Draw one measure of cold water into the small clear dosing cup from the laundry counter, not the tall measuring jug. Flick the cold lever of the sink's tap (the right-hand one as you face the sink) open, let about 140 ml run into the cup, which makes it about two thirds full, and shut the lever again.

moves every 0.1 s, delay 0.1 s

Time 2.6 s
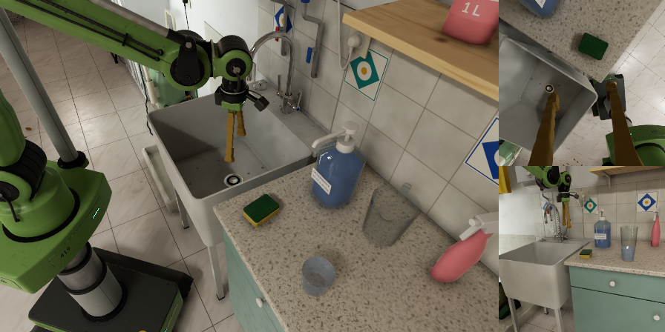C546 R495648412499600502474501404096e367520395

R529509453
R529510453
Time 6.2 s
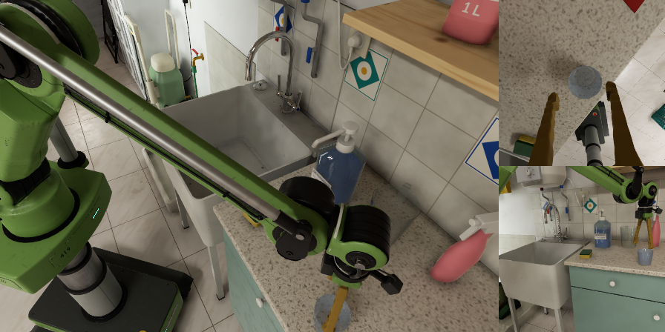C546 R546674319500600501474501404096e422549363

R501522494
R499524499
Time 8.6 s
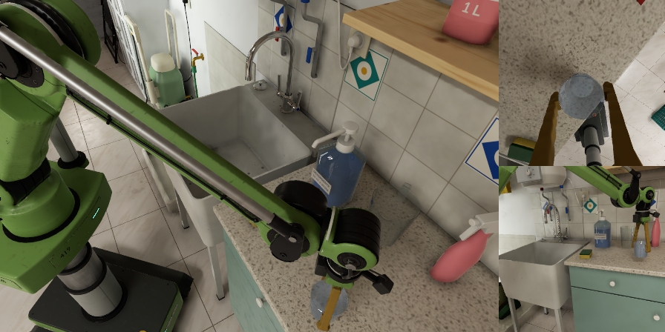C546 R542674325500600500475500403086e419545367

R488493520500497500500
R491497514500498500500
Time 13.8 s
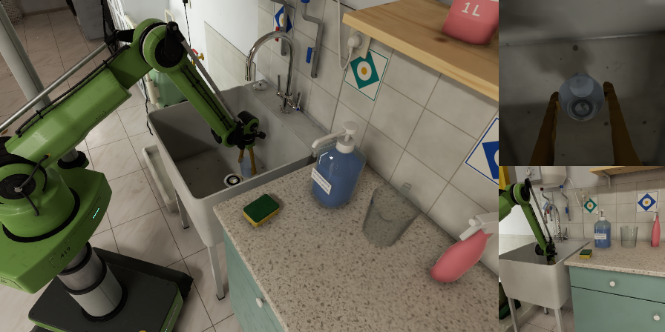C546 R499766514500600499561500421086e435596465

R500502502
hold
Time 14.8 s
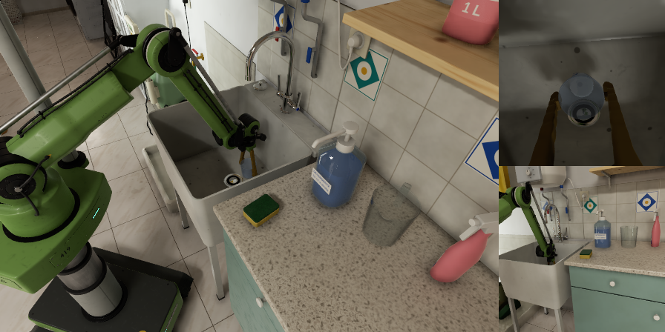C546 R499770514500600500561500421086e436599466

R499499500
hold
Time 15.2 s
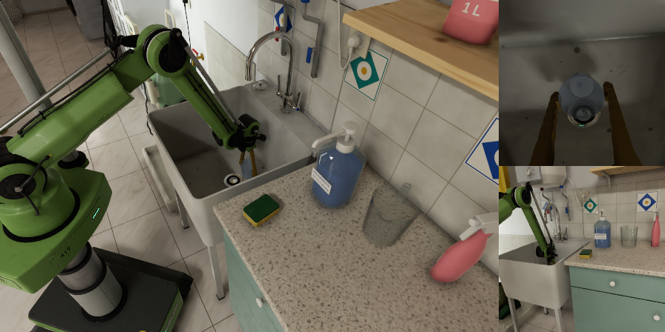C546 R499770514500600500561500421086e436599466

hold
hold
R500499500500500500510
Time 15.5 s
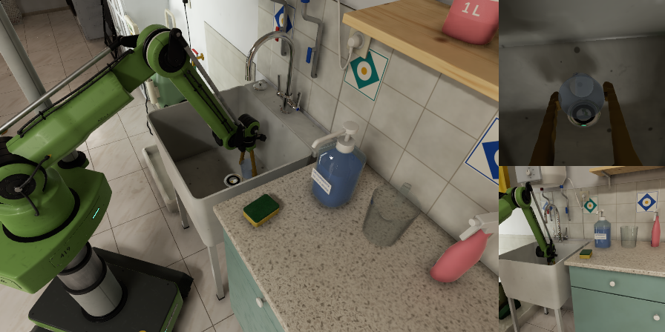C546 R499770514500600500561500421086e436599466

hold
hold
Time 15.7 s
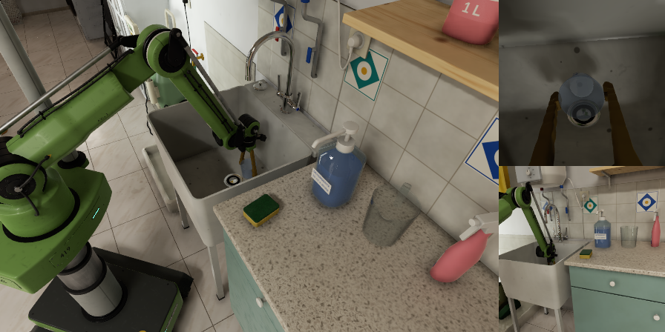C546 R499770514500600500561500421086e436599466

R499499501
hold
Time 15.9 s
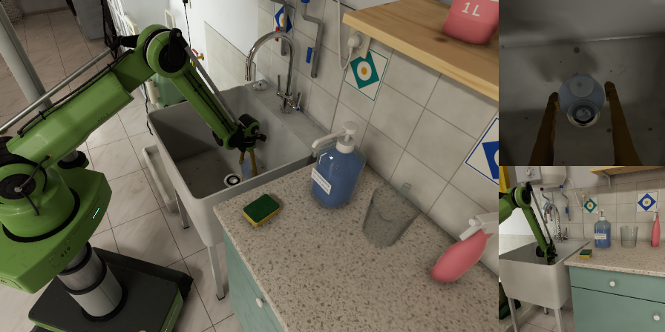C546 R499770514500600500561500421096e436599466

hold
hold
hold
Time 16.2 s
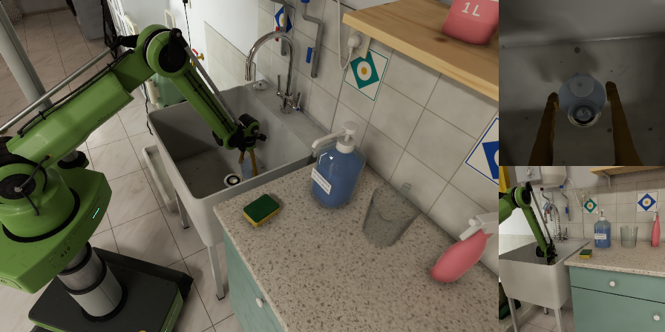C546 R499770514500600500561500421096e436599466

R499494500
R499488500
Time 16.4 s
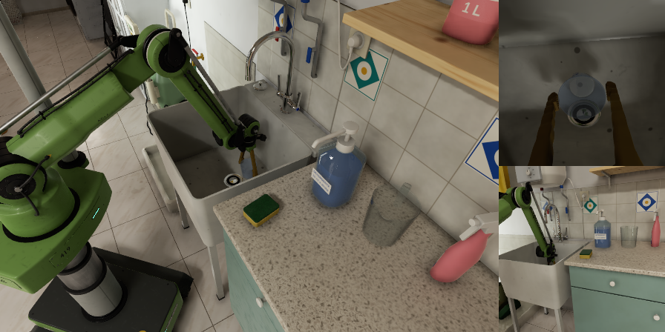C546 R499769514500600500561500421096e436598466

R500478498
R500470495501499499500
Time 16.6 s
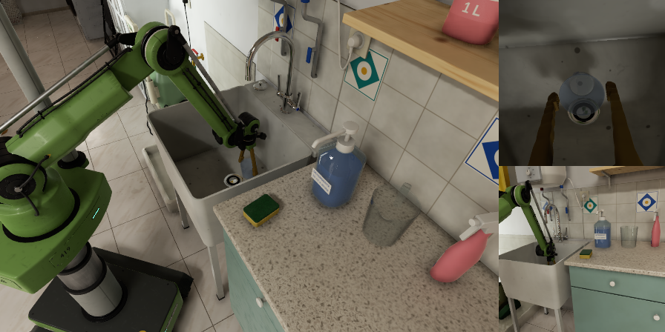C546 R499765514500600500561500421096e435594465

R501462487502499498500
R502459479503499497500
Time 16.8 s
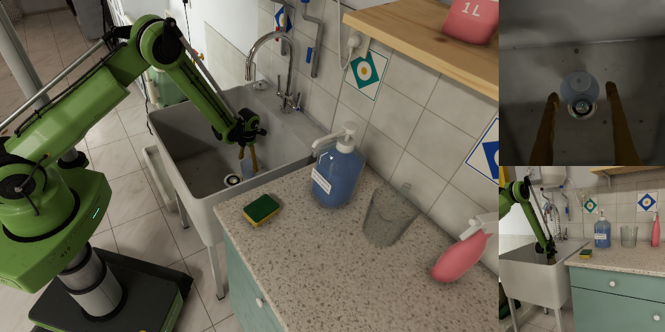C546 R499757512501600501562500422096e433587461

R505458473505499497500
R507457470506498496460
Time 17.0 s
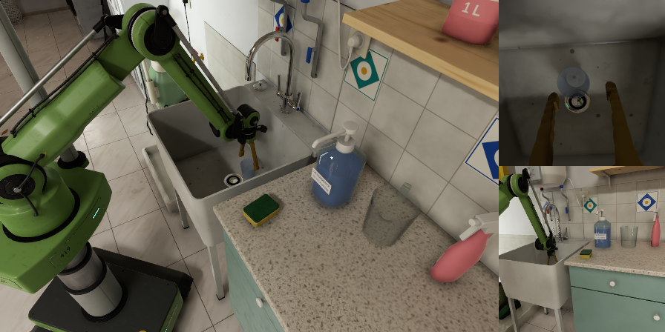C546 R501748506503600505563502422096e431578456

R512455473508497494460
R516453479509497492460
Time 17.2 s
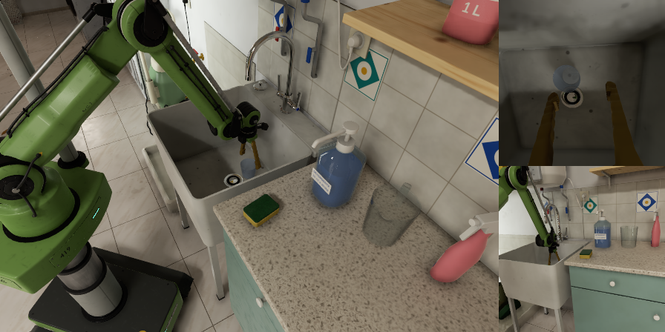C546 R503739500507599510564503424093e429569448

R520451485511497491460
R522450489512496490460
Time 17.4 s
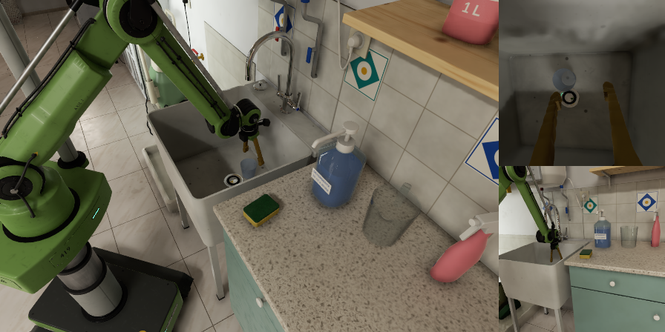C546 R507728496513597518567506426078e426561441

R524450493512496490460
R525449497513496490467
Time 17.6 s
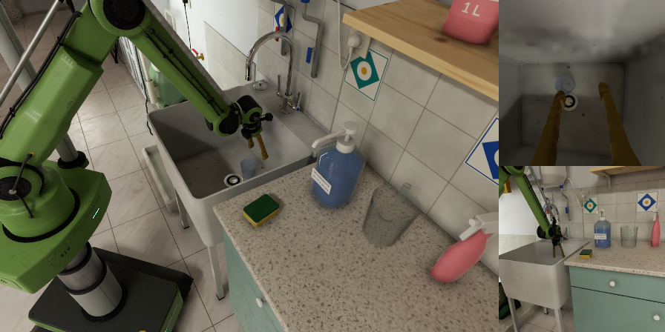C546 R513718495518594527569507428060e422555435

R527450504514496489500
R529453510514496489500
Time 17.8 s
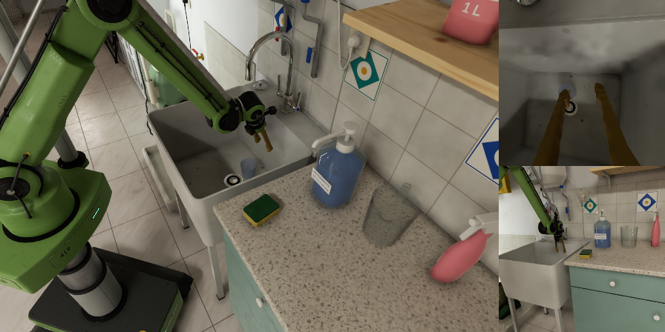C546 R519707495524590537572509431042e419550430

R530455518513496489500
R532456523513496489500
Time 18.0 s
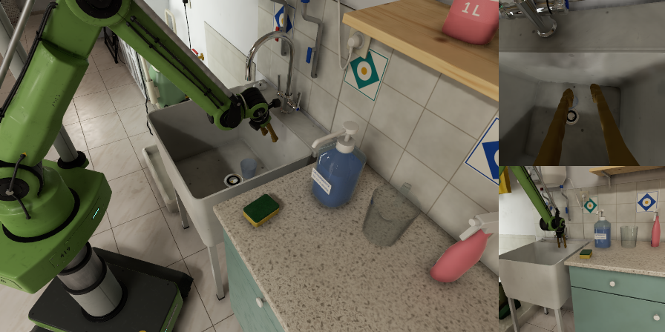C546 R525698498529584546575510434036e417547427

R531456525514496489500
R531458525514496490500
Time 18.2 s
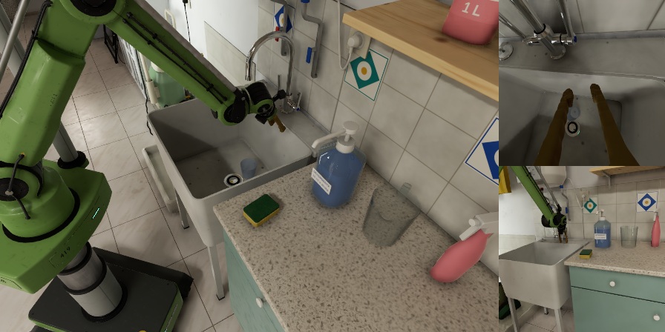C546 R532688503533577554577511438036e416546425

R528462523513496490500
R524467521511497491500
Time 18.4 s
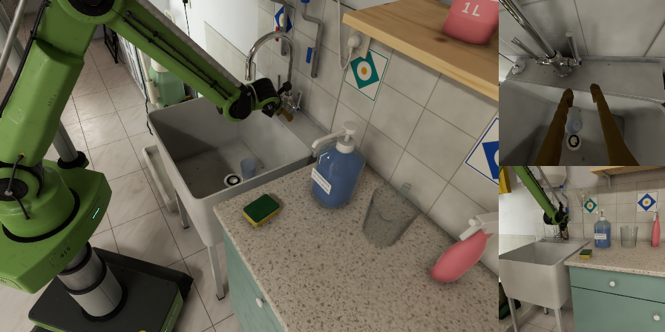C546 R538680508536570562580511441036e417546425

R517475515509498494500
R510485509506499496500
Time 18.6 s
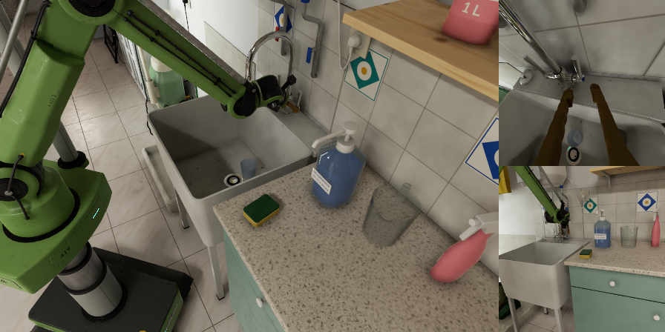C546 R542675511538564567581511443036e417546424

R505492505
hold
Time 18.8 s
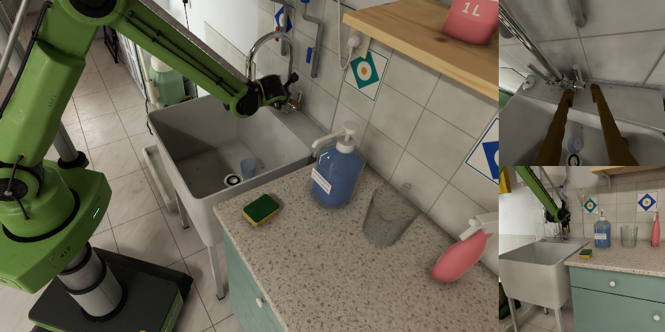C546 R544673512539562568582511443036e417546424

hold
hold
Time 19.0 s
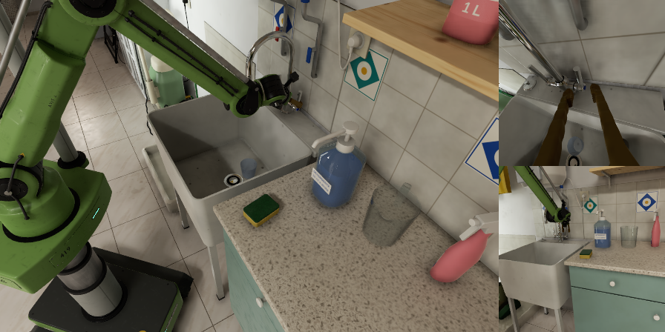C546 R544673512539562568582511443036e417546424

hold
R502500506
R506502512
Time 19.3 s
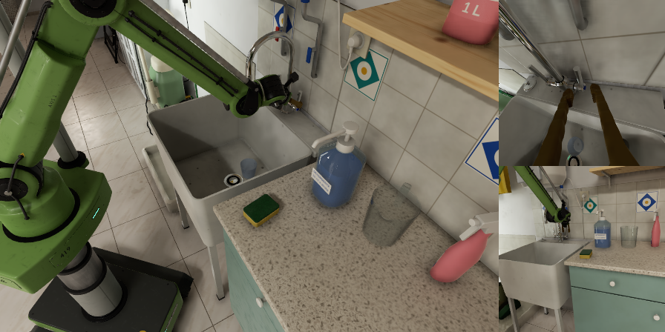C546 R544673512539561568582511443036e418547425

R511504520
R514504523
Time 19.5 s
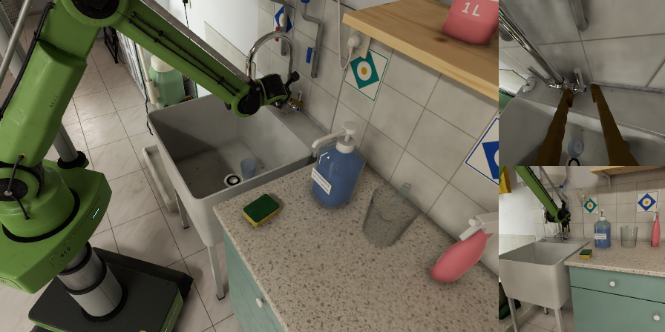C546 R546674516539562568582511443036e420549427

R512503521
R508502516500500500464
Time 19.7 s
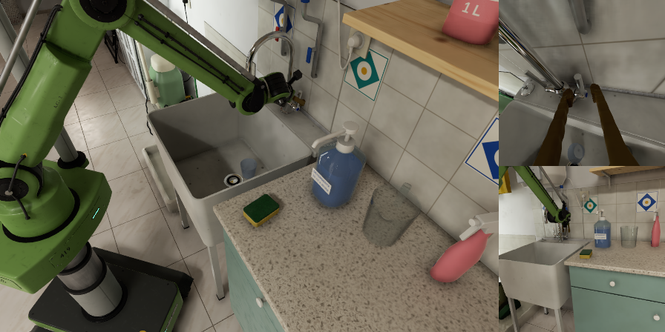C546 R549675521539562568582511443036e422552429

R504500508
R502500504
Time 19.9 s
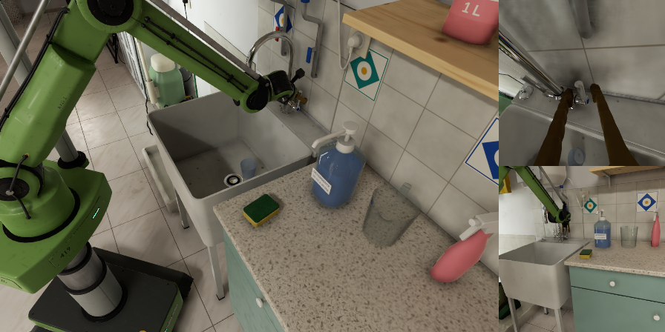C546 R550675524539562568582511443034e423553430

hold
hold
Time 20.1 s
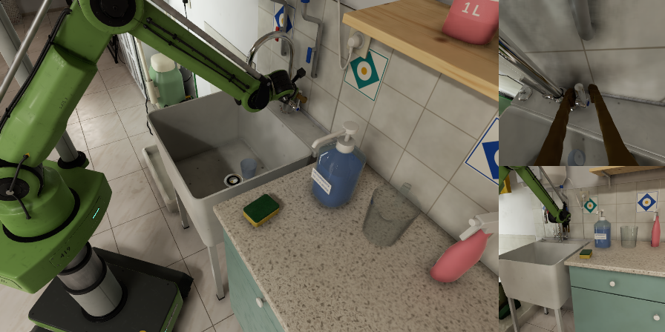C546 R551675524539562568582511443019e423553430

hold
hold
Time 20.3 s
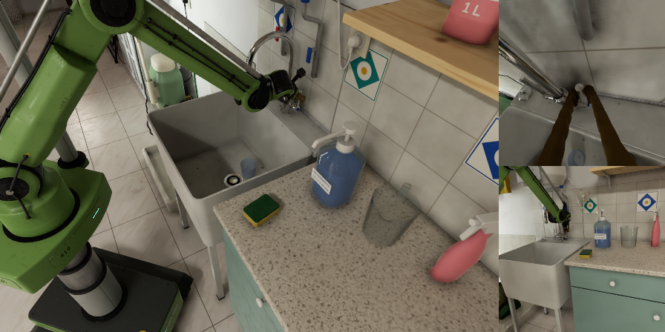C546 R551675524539562568582511443012e423553430

hold
hold
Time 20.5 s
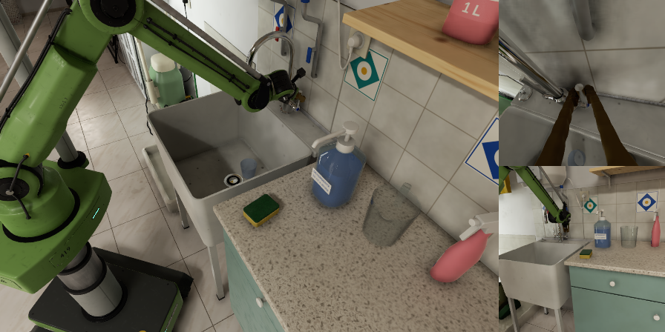C546 R551675524539562568582511443011e423553430

R495499498502499494500
R491499496504497488500
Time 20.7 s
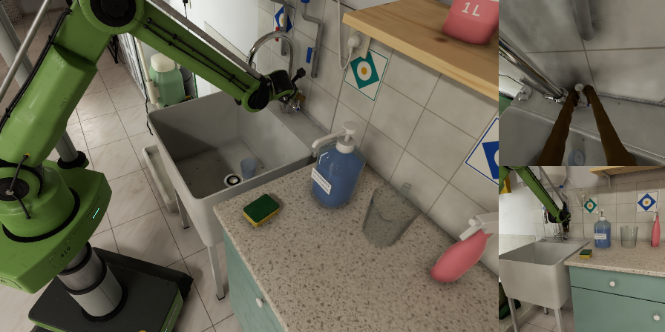C546 R551675524540561569582511444011e423553430

R488500494504496485500
R487502493503496484500
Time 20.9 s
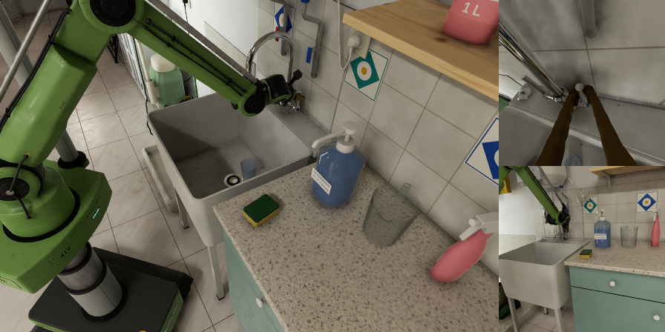C546 R549675523545553572584504446011e423553430

R486503493502497484500
R487504493502497484500
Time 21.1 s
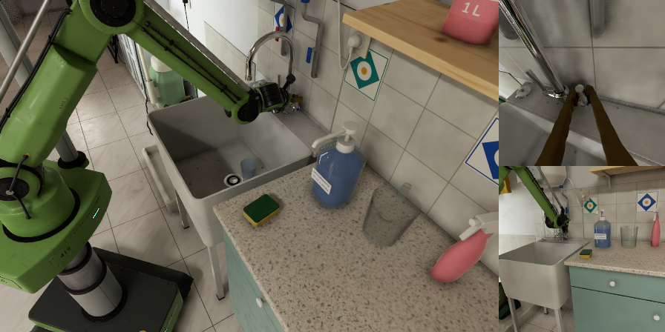C546 R547676522549545575585494447011e423553430

R488505493502497485500
R490505494501497487500
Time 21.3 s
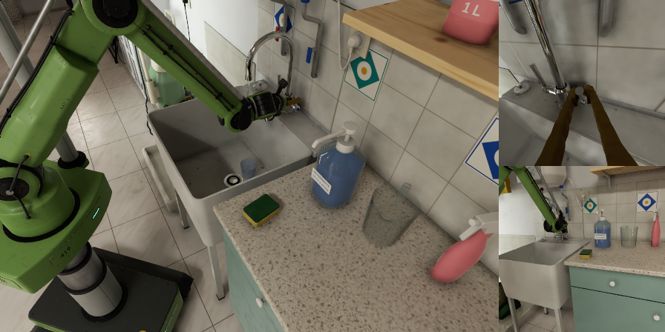C546 R545677521553537576585485449011e425555431

R493503495500499492500
hold
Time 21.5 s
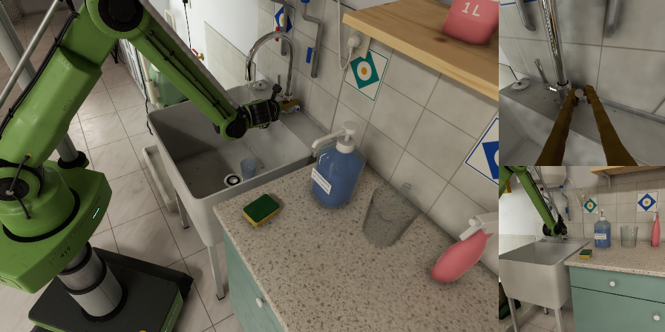C546 R543678520555531578584478450011e426557431

hold
hold
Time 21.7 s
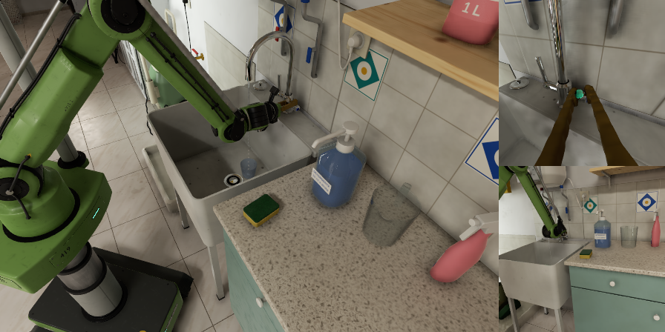C546 R543678520555530578583477449011e427557432

hold
hold
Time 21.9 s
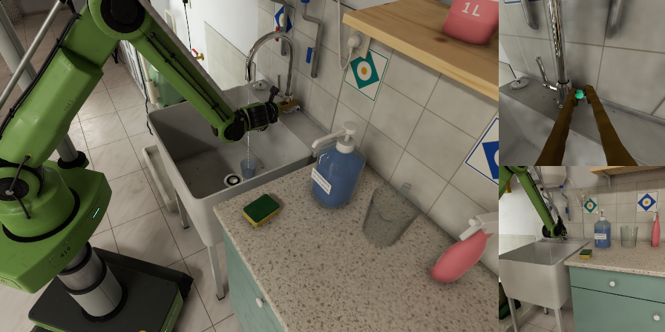C546 R543678520555531577583477449011e426557432

hold
hold
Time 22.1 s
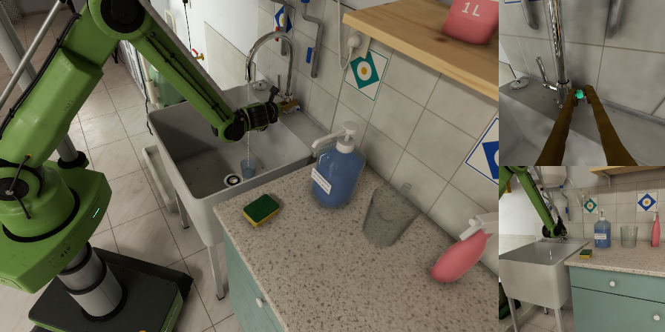C546 R543678520555531577583477450011e426557432

hold
hold
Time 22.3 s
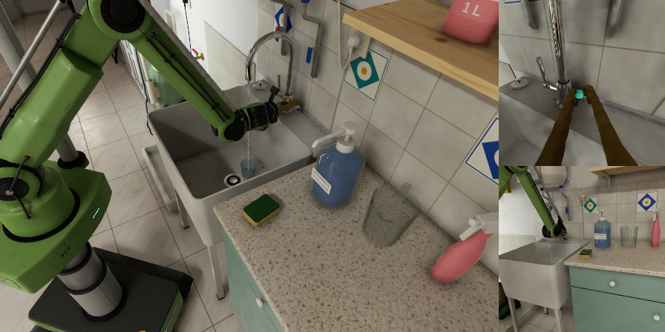C546 R543678520555531577583477450011e426557432

hold
hold
